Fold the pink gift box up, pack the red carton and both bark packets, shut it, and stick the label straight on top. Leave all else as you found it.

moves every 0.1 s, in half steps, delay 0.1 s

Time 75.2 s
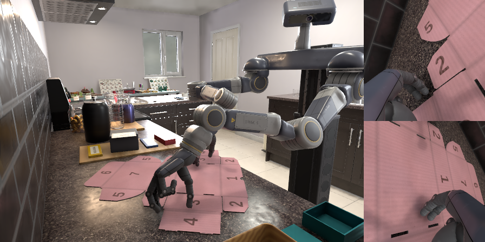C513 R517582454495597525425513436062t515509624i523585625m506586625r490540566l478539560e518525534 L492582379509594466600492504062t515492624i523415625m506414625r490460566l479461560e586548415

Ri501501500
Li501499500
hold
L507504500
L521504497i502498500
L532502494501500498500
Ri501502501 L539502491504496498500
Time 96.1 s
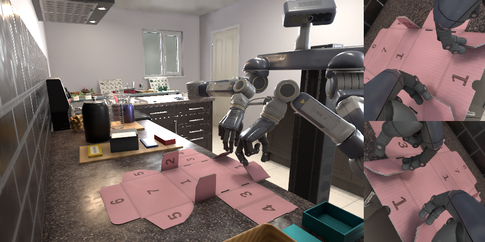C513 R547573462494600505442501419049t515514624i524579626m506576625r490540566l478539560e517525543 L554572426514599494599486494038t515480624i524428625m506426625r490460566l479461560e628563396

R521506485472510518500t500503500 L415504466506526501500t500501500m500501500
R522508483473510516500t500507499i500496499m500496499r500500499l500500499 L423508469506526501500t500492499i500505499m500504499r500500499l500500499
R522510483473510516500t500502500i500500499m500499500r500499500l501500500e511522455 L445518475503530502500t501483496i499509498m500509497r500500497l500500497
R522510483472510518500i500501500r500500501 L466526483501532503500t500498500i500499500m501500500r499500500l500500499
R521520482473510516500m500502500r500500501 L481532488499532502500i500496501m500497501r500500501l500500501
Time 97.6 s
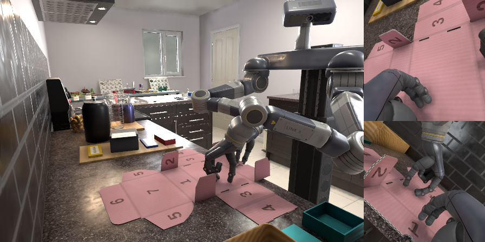C513 R550582449466588468437453439044t515516625i524575626m507575625r490540566l479539560e521536527 L529583416511599494585488449029t515476624i523433625m506431625r490460566l478461560e615557397

R489476495502508497500t499504500 Li501494501
R482468491507510493500 Li501494502
R472458485512510489500t499508499 Li501494502
R462460478514508485500t500510499 Li501494502m500497501
R455470474515506479500t501512499e490470513
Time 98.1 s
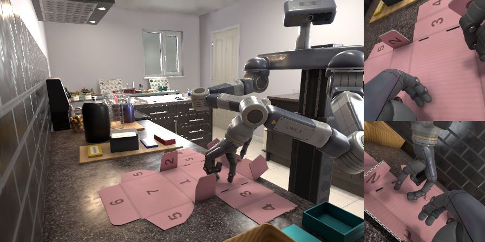C513 R545574447470592476429462441049t514511625i524575626m507575625r490540566l479539560e520533528 L529583416511599494585488449031t515476624i524431625m507430625r490460566l478461560e615557397

R455482474518502478500t501513499
R458494476519500477500t501514499 Li501494501
R466512486520500475500t501513498
R474530496519500474500 Lm499499501
R486544500519500474500
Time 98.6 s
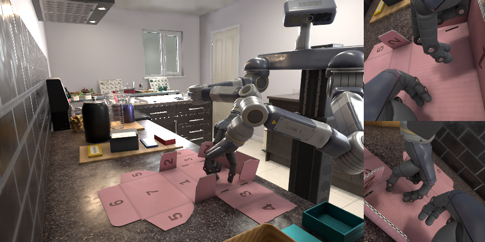C513 R536573443492599494423490437041t515519624i524575626m507575625r490540566l479539560e519530530 L529583416510599494585488449032t515476624i523429625m507428625r490460566l478461560e615557397

R493548500519500477500 Lm499500501
R499544497518500478500e505510489 Li502496501m500501501
R501536498514500481500t500504500
R500522500509500489500t500502501
R499512502506500494500t500500501 L506506499
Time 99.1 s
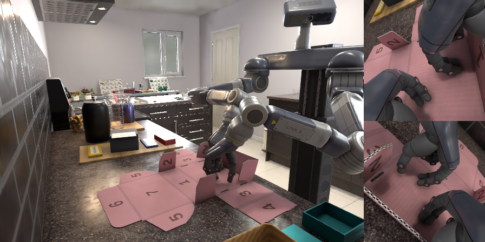C513 R536582443511599508423514438036t515524623i524575625m507575625r490540566l479539560e520533528 L529583416510599494585488449032t515476624i524429625m506429626r490460566l478461560e615557397

R497510501512500489500t500500501 L504468490i501497501m500501500
R494508499517500480500t500500501 L497428482499502497500
R497510501514500485500 L490428475500510500500i499502500e474446481
R502510504t501500500 L488456474498520499500i499504499
R504510505505500496500 L487470471498522499500
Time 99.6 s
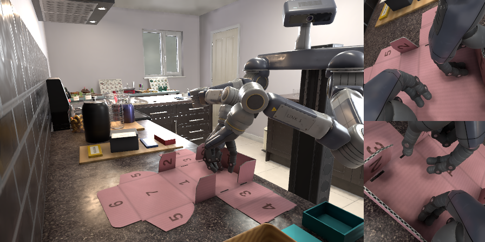C513 R535582443520597515425525439039t514520625i524574625m507574625r490540566l479539560e521532526 L528571411511599493582487445033t515476624i524427626m506430626r490460566l478461560e611547393

L486472473500524500500
Rt501500500i500502501m500501500 L485480472500526500500
L485488472498526499500
L485492472498526499500
R504512505i500503501 L484496469498526499500
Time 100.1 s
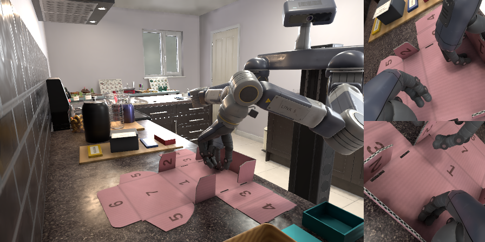C513 R535582443520597515425526439040t515519624i524574625m507575625r490540566l479539560e521532526 L524566404510599490568486428032t515476624i524430625m506430626r490460566l478461560e605540394

L478508463498530499500
L472522461500532500500
L476540474499520502500
Rt500501500i501504500 L484548488
Rt500501500 L494534494
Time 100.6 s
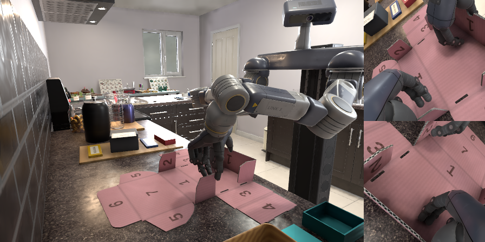C513 R535582443520597515425525439041t515519625i523574625m507575625r490540566l479539560e521532526 L517572394507599487548485414032t515476624i524430625m506430626r490460566l478461560e594532399

Rt500501500 L500510500498500499500
Rt500500499
Rm500500501
hold
Rt500501500i500503501
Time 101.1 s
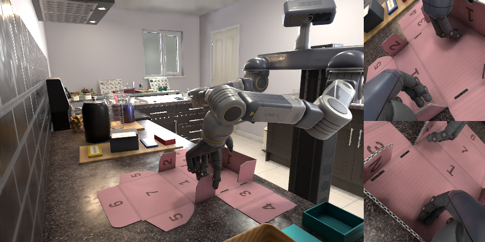C513 R535582443520597516425526439042t515518624i524574625m507575625r490540566l479539560e521532526 L517574394508599486548484414032t515476624i524430625m506430626r490460566l478461560e593532400

Rt500506500i500499501m500498500r500500499l500500499 L503500499
Rt500511499i500497500m500496499r500500497l500500497
Rt500512499i500496500m500496499 L503500499
Rt500508499m500496499r500500497
Rt500502500m500499500r500500497l501500498
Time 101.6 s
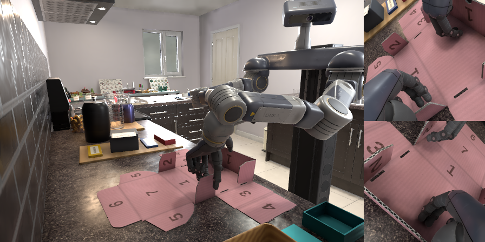C513 R535582443520597516425526439032t515525623i524572625m506572624r490540564l479539557e521532526 L517575394508599486548484414032t515476624i524430625m506430626r490460566l478461560e593533400

Rt500499500i500500501r500500497l500500498
R502508504506498494500t500497501i500502501m500502501 L500498500500498500500t500495500i500505500m500506499
R501506503513492487500t500497501r500501499l500501499 L498498496500492500500
R499506502513490487500i500502500r500501501l500501501 L498500496500492500500t500495500i500505500m500506500
R501508503508494491500t500499500m500501500 Lt500496500i500506500m500505500
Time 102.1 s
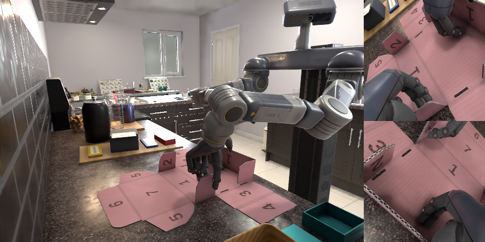C513 R535582443524595520427531438034t515523624i523571625m507572625r490540561l479540555e521532525 L516574393508599487550484415024t515473624i524433626m506434625r490460566l478461560e593532400

Rr499500502l500500502 Lt500496500i500505500m500505500
Rl500499502 Lt500496500i500506500m500505500
Ri500503501r500500502 Lt500496500i500506500m500505500
Rm500501500 L501498503t500495500i500506500m500505500
Rt499500500 Lt500495500i500506500m500505500
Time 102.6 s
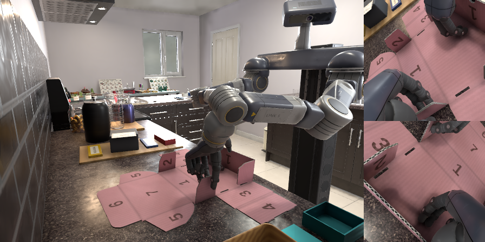C513 R535582443526594522430534437036t516521624i523571625m506572625r490540563l478539557e521532524 L516575393508599487552485416009t515466624i524442626m506442626r490460566l478461560e593532400

Rr500500501l501500501 Lt500495500i500506500m500505500
Lt500495500m500505500
Lt500493498i498505498m500503498
Lt502478491i496511495m499509494r500500497l501500498
L503500502500498500500t504466482i495517491m499516490
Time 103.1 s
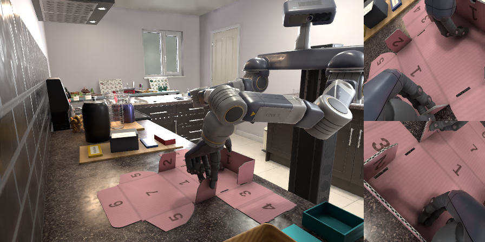C513 R535582443526594522430534437037t515520624i523571625m507573625r490540565l479539558e521532524 L516574393508599487552485416002t515463625i524447626m506447626r490460566l478461560e593532400

Lt505465480i495520490m499518489r500500497l501500497
Lt505465481i495521490m499519489r500500497l501500497
Lt505466481r500500497
Lr500500497l500500498
Lr500500497l500500498
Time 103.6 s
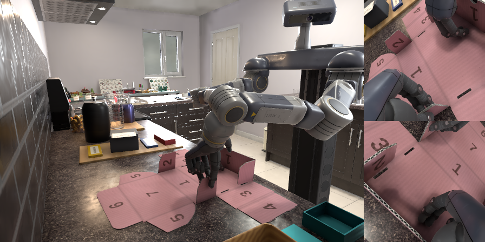C513 R535582443526594522430534437037t515520624i523571625m507573625r490541565l479539558e521532524 L516574393508599488552485416000t516460624i525447626m506447625r490460562l479461556e594533399

L505498503494500506500
L514496508487500518500r500499497l500499498
L522494514481500526500e568550467
L524494515481500531500e573548470
L523494517481502531500r499499499l500499498
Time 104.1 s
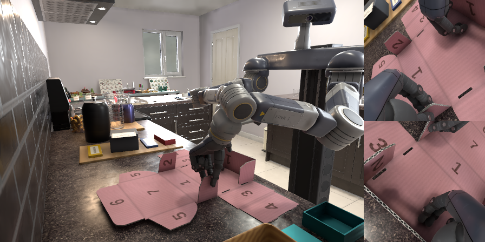C513 R535582443526594523430535437037t515520624i523571625m507573625r490541565l479539558e521532524 L518574394494597478555485418000t516460624i525448626m507448625r491459558l479460553e607542393

L521496515481502531500
L518498516481500531500
L521500515481500531500m498517489r500499499l500499499
L521502515479502529500
L521506515478502531500
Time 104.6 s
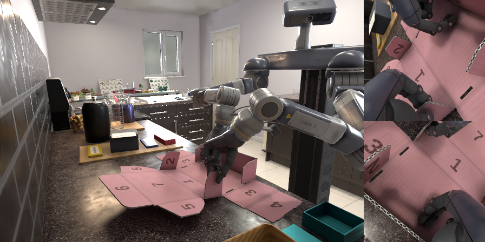C513 R535582443527594523430535437036t514520624i523569625m506572624r490541565l479539558e521532524 L522573397469588463559487420000t515460624i525448626m507448625r490458557l478459551e621554392

L520508517480500532500
L518512516482500529500
L519518514482502524500
L522520514486502519500
L522524514490500513500e540536534
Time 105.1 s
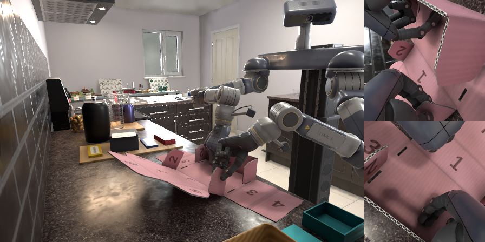C513 R535582443527594523430535437037t514520624i523570625m507572624r490541565l479539558e521532524 L527573400445566448562491422000t514459623i525448626m506448625r490458556l478458551e638571402

L520528513493500507500
L519532512495500504500
L517536511497500501500t507466481r500499500
L515538510499500497500
L514542508
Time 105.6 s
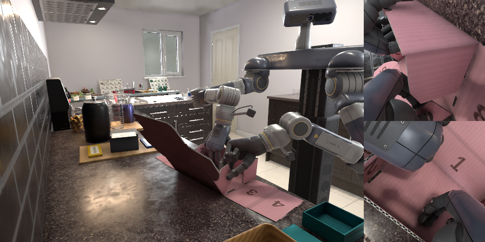C513 R536582443526594522430535437037t514520624i523570625m507573625r490541565l479539558e521532524 L531575403439556444563492423000t514460623i524448626m505449624r490458556l478458551e644577409

L511542505
L506542501
L501540498
hold
L497530493
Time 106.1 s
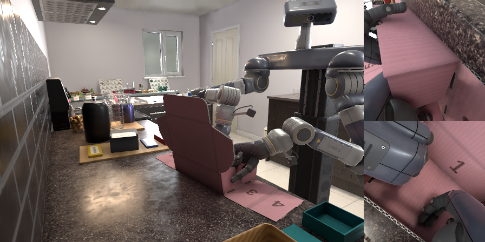C513 R536582443526594522430535437037t514520624i523571625m507573625r490541565l479539558e521532524 L534579405439555444564492423000t513460624i524448626m505450623r490457556l478458551e648581414

hold
L495526492
hold
L499526494500496496500
L503530502497486501500
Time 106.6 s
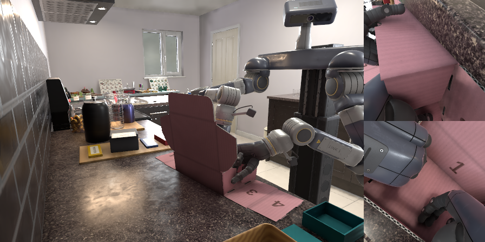C513 R536582443526594522430535437037t514520624i523571625m507573625r490541565l479539558e521532524 L534579405439555443564492423000t513460624i524448626m505450623r490457556l478458551e648581416

L507528507496480502500
L506526506497488501500
R498504503
R498496503
R499484502
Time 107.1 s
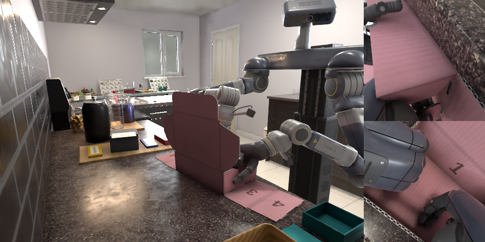C513 R535581443527594523430535437038t515519624i523570625m506573625r490541565l479539558e521532524 L535580405444553437572493431000t513461624i524449625m505450623r490457556l478458551e648584422

R502466501e497476493
R505462503t500499501i500502500m500502501r500500502l500500501
R503478502502500501500
Rt500498500r500500501
R502500501m500501500
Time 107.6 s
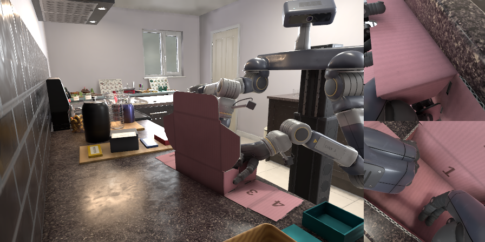C513 R535575443526594524430535438041t515519625i523575626m507575626r490540566l479539559e521528524 L535580406444554437571492430000t513461624i524449625m505450623r490457556l478458551e648585421

hold
R502484501t500495500i500506500m500506500
R502440501t500487500i500514500m500514500
R495410508499502502500
R477418526500504504500e491454518
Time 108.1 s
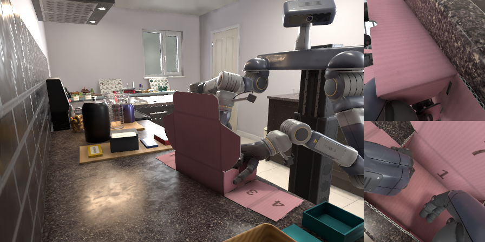C513 R535567444526594523430535438058t514511625i523584626m507584626r490540566l479539559e520525523 L535580406444554437571492430000t513461624i524449625m505450623r490457556l478458551e648585421

R458444549501506510500e486462541
R439476568500510514500e484484563
R431498577499512516500e485500580
R427506579499512516500e490504581
R429508580499512516500e495504584
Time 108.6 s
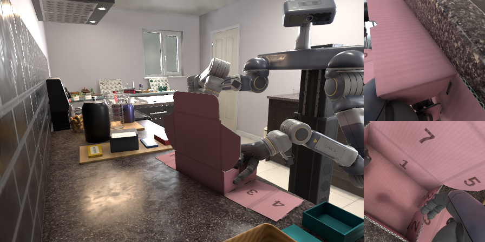C513 R520557460517596521421526444069t514505624i523589626m507589626r490540566l479539559e517518536 L535580406444554437571492430000t513461624i524449625m505450623r490457556l478458551e648584422

R430508579501512517500e500506580
R429506576501512517500e505502576
R429510576500510514500e509504576
R432520571500510514500e512512571
R443540554501508510500e513526555
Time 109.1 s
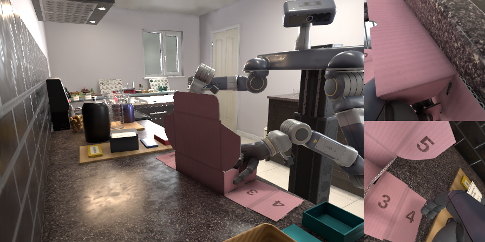C513 R498561483504598520412513454069t514505624i523589626m507589626r490540566l479539559e518520563 L536580406444554437571492430000t513461624i524449625m505450623r490457556l478458551e648585421

R452560536501504506500e512532538
R459572524e511536528
R469564516e509536515
R484534507499500502500e505516508
Re502506501
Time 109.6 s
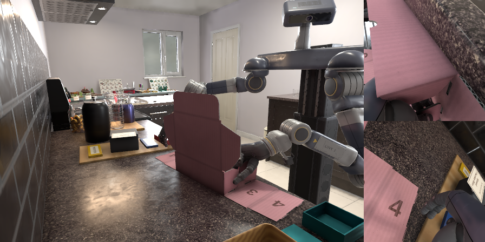C513 R488576490502598520411511456069t514505624i523589626m507589626r490540566l479539559e521528569 L535580406444554437571492430000t513461624i524449625m505450623r490457556l478458551e648584422

hold
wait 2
R503500499
R502500497
hold
hold
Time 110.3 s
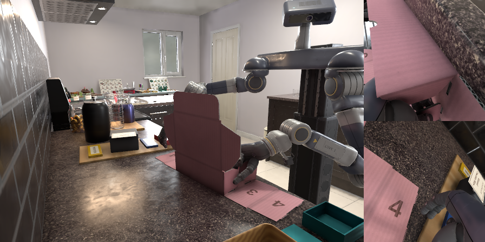C513 R488576489501598520411510456069t514505624i523589626m507589626r490540566l479539559e521529569 L535580406444554437572492430000t513461624i524449625m505450623r490457556l478458551e648584422

hold
R503516502
R504532505500498500500
R505532503
R507524497
R510514487e496500491
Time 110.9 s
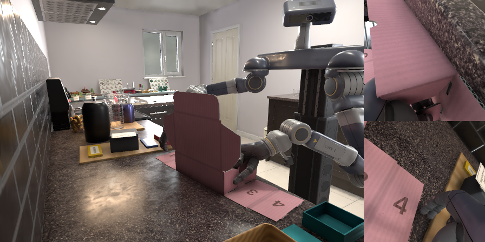C513 R489582490501598520411510455069t514505624i523589626m507589626r490540566l479539559e522533570 L535580406444554437572492431000t513461624i524449625m505450623r490457556l478458551e648584422

R513504482498500499500
R512496489492500490500i502500500
R505486496483498485500
R501474498478492482500
R503468499475486480500
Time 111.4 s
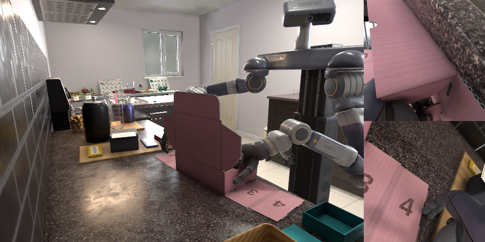C513 R490582488506599514412512455069t514505624i521590625m507589626r490540566l479539559e523533571 L536580406444554437572492431000t513461624i524449625m505450623r490457556l478458551e648585422

R506464494473482479500i504498500
R509464489471478479500
R512468484471476482500i504497500
R515474479471476482500i505497500
R517484477470474484500e513528506
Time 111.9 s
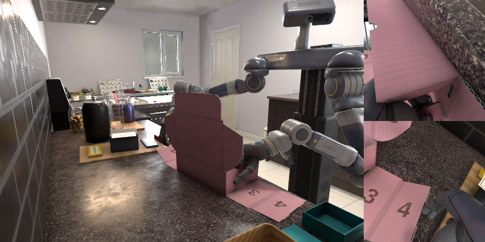C513 R490572487524597490423513438069t514505624i521589625m507589626r490540566l479539559e528539579 L536580406444553437572492431000t513461624i524449625m505450623r490457556l478458551e649585422

R518496478471474486500i505498501
R517502480474472489500i505499501
R516502482476470492500i504499501
R515498479479468496500
R515492476479468499500
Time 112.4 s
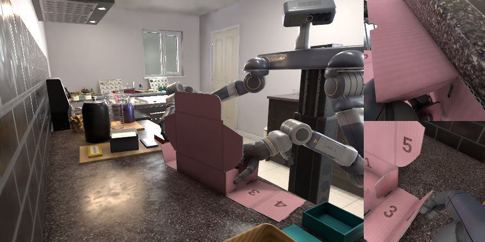C513 R493568482536589472440499420069t514505624i527589625m507589626r490540566l479539559e531548578 L536580406444553437572493431000t513461624i524449625m505450623r490457556l478458551e649585422

R515484476480468502500
R513478475480470506500i498500500
R514476471482470510500i497501500
R516480467484470511500m500501500
R517484466483470513500i497501500
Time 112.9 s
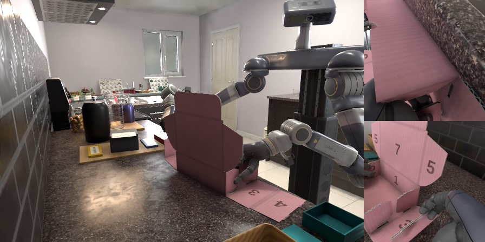C513 R496564476540586468466481408067t514505624i526588626m505587625r490540566l479539559e530551571 L536580406444553437572492431000t513461624i524449625m505450623r490457556l478458551e649585422

R517488466483470513500e489500469
R514492466483472513500i496500499m502505500
R513496468483472513500i497499499m502505500
R513500468481472512500i498499500m502506500
R513502468480474513500
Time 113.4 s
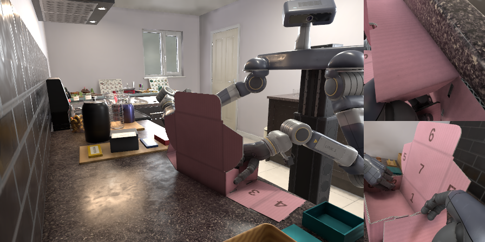C513 R500561467539585464495463407068t514505624i522590625m506587625r490540566l479539559e527553562 L536580406444553437572492431000t513461624i524449625m505450623r490457556l478458551e649585422

R513506468478476512500i500499500
R513508468476476511500i501499500m500504501
R511510467476476511500i502500500
R511510467477476514500
R511510467479474515500m499501500
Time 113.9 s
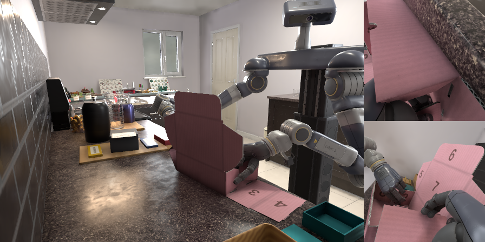C513 R503563458538580455521445419070t514505624i523589625m507591626r490540566l479539559e527555551 L536580406444553437572493431000t513461624i524449625m505450623r490457556l478458551e649585422

R514512466480474513500m499500500
R525516468482474514500m499499500
R533518469487476518500m499498500e497494467
R529516476502482520500e493484481
R519512484516492519500m500497500
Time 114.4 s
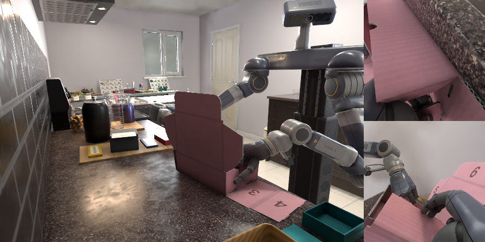C513 R508566449538579452547439436070t514505624i524589625m506591625r490540566l479539559e526553542 L536580406444553437572493431000t513461624i524449625m505450623r490457556l478458551e649585422

R511508490513498513500
hold
Rm500497500
hold
R501502503t501504500i500495500m500495500
R498506503496500495500t501505500
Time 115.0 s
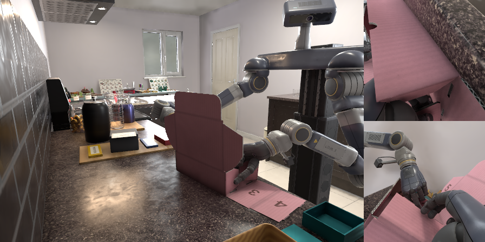C513 R510568448533585458552447434069t514505624i524589625m506590625r490540566l479539559e525552541 L536580406444553437572493431000t513461624i524449625m505450623r490457556l478458551e649585422

R496510507489500491500i500494500m501495500
R495512508486500489500t500499500i500495500m500495500
R493510507486500489500t500501500i500499500m500499500
R494508506489500491500t500508500i500497500m500497499r500500499l500500499
R497506505493500493500t501510500r500500498
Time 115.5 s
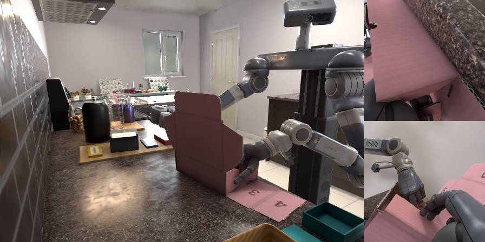C513 R509570450539577449548436440062t515508624i524584625m506586626r490540566l479539559e527556541 L536580406444553437572493431000t513461624i524449625m505450623r490457556l478458551e649585422

R497504505i500495500l500500498
R498502503500500500500i499494500m500496500r500500498
R500502500509500508500i499493500
R502502497517500515500t500505500m500496500
R505502496523500519500t500506500i500494500m500497500
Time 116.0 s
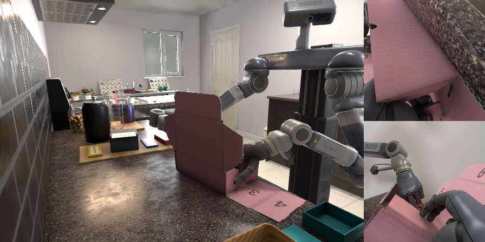C513 R508570450538578451549438439053t515514624i524581625m506582625r490540563l479539557e527555542 L536580406444553437572493431000t513461624i524449625m505450623r490457556l478458551e649585422

R503504495528500522500m500497500e482466506
R502506497530500523500t500506499i500495499m500497500
R502508497528500522500t500506499i500494499m500497500
R504510498527500521500t500505499m500496500
R500516500527500521500
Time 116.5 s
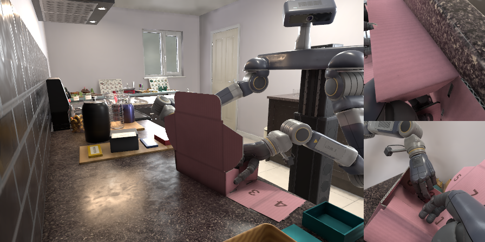C513 R508571450521594473558465426044t515521624i524578625m506580625r490540563l479539557e522546541 L536580406444553437572493431000t513461624i524449625m505450623r490457556l478458551e649585422

R498520503526500519500
R497524505523502517500
R498512503516500512500t500503500i499495500m500496500
R497506505514500511500t500502500
R498504503509500508500
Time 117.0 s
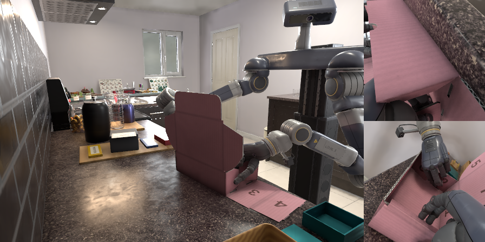C513 R508574451508599490561487422038t515524623i524576625m506577625r490540563l479539557e521542540 L536580406444553436572493431000t513461624i524449625m505450623r490457556l478458551e649585422

Rt500502500i500494500m500496500
Rt500503500
R500500500m500496499 L500500500500500500500
Rt500503500i500494499m500496499
Rt500503499i500494499m500496499
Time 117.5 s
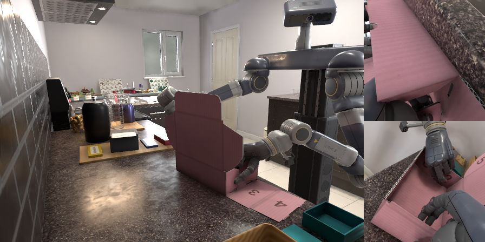C513 R507575451504600494562492422030t515527624i524572625m506573625r490540563l479539557e521541539 L536579406444554437572493431000t513461624i524449625m505450623r490457556l478458551e648585421

hold
Rm500497500
Rt500502500
hold
R500500504502500501500i499495499 L500512500
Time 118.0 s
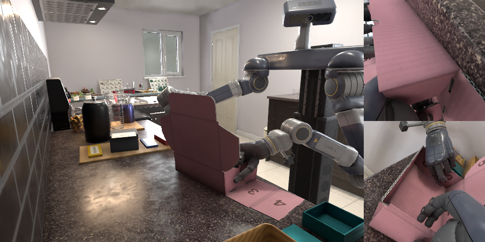C513 R507575451504600494562492422027t516529623i524570625m506571625r490540563l479539557e521541539 L536579406444553437572493431000t513461624i524449625m505450623r490457556l478458551e649585422

R499502506509500508500m500497499 L496526500498500496500
R500504507518500513500 L493536500
R501506503521500515500t500502500 L494536499
R498510499523500517500
R498514499523500517500 L494532494497502498500
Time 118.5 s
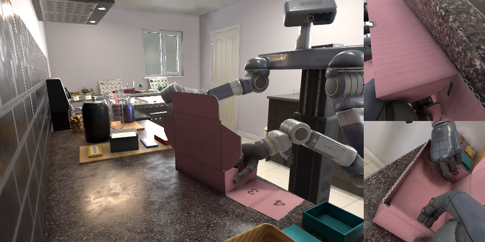C513 R508575452493599508561510422023t516531623i523569625m506570624r490540563l479539557e520536535 L536580407444554437572493431000t513461624i524449625m505450623r490457556l478458551e648585422

R498516499518500513500i500496500
R497520501510500506500
R496518502503500499500i500498500
R494508506491500492500
R490500508480500483500t500502499
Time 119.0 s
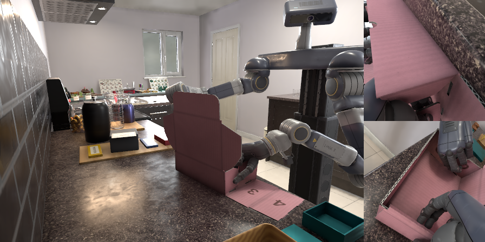C513 R508577452490599512561515422023t515530624i523567625m506568624r490541563l479539557e520535534 L536580407444554437571492430000t513461624i524449625m505450623r490457556l478458551e648585422

R489496510475500480500t500504499e502526532
R488494511475500480500t501507498i500495500m500497500r500499499l500500499e503524530
R488496511476502478500t501508498e506528528
R490500508474502477500i499493499m500496500r500500499
R492500505475500480500i499491498m500494499
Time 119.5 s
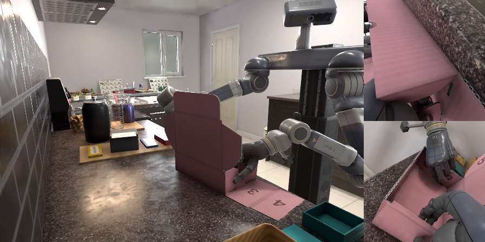C513 R507575453508599489561486422019t516534623i524568626m506568625r490541562l478539556e521543540 L536580407444554437571492430000t513461624i524449625m505450623r490457556l478458551e648585422

R495500504480500483500t500505499i499491498m500494498r500500499l501501499
Rt500507499i499491498m499494498
Rt501509498i499491498m499494498
R497500501498500499500t501510497i499490497m499493498
Rt501511496i499489497m500492497r500500499
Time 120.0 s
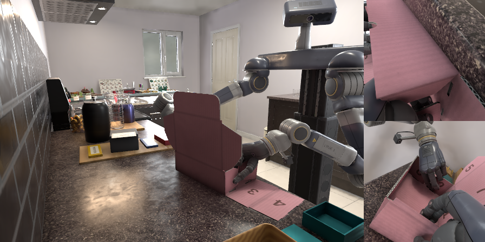C513 R507575453516597480560474424016t516535623i524566626m506566625r490541562l479540555e522546542 L536580407444554437571492430000t513461624i524449625m505450623r490457556l478458551e648585422

Rt501512496m500492497l500500499
Rt501513496i498488497m500491497
Rt501514495i498488496r500500499
Rt502515495i498487496m500490497
Rt502516494i498486496m500490496
